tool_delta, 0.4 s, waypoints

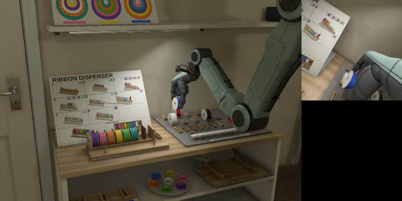R 122 409 1373, -11 99 -3, -35 -1 94, 34, tips 19 20 148, 19 91 150, 8 54 76, -13 52 68. Base. Camera 542, 0 28 96, 100 0 0

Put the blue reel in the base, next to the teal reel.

R631434515501504500485t501513498i502487498m500500500r500499500 B500500500
